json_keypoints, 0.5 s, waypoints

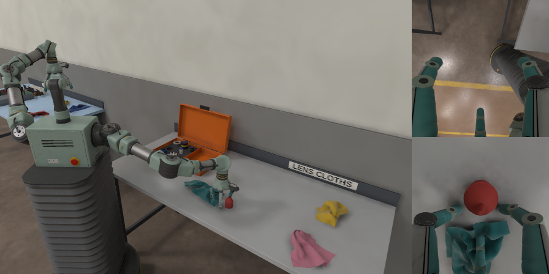R -14 -777 15, 0 0 -100, -41 91 0, 76, tips 0 -46 147, 39 23 147, -40 23 147. L 492 251 494, 0 0 -100, 0 -100 0, 142, tips 0 82 147, 71 -41 147, -71 -41 147. Base. Camera -1206 -702 966, 90 1 -43, 1 -100 1
{"right": {"points": [-13.9, -777.3, 135.0, 5.6, -820.7, 15.0, -33.2, -733.4, 15.1], "thumb": [0.0, -45.9, 146.8], "index": [39.4, 23.1, 146.7], "middle": [-39.8, 22.8, 146.6]}, "left": {"points": [492.7, 251.1, 614.2, 492.5, 170.1, 494.2, 492.5, 332.2, 494.2], "thumb": [0.0, 82.0, 146.6], "index": [71.1, -41.1, 146.5], "middle": [-71.1, -41.0, 146.5]}, "base": [0.0, 0.0, 0.000]}

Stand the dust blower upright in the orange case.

{"right": {"points": [-15.5, -778.8, 153.6, 3.6, -821.3, 33.7, -33.7, -736.8, 33.5], "thumb": [0.0, -41.9, 146.8], "index": [34.7, 20.6, 146.8], "middle": [-38.7, 23.1, 147.4]}, "left": {"points": [492.8, 250.2, 614.4, 492.7, 169.2, 494.4, 492.6, 331.3, 494.4]}, "base": [-0.2, 0.0, 0.000]}
